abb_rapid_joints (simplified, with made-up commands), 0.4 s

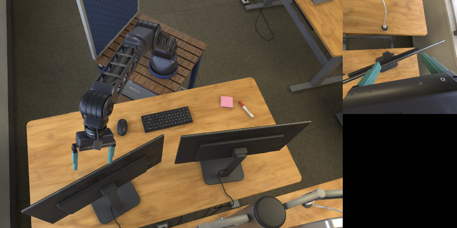R joints 78 32 2 43 1 70 -43, 354 -980 1470, 17 -55 -82, -59 -72 36, 109. Camera 679 -1138 2417, -18 43 -88, 87 49 7
MoveAbsJ [77.9,32.2,1.7,43.3,1.2,69.6,-42.7], v10, fine, tool0;
g_MoveTo 109.4;

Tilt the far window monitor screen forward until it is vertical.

MoveAbsJ [80.6,29.9,1.9,41.5,2.7,73.8,-45.2], v200, fine, tool0;
g_MoveTo 110.0;
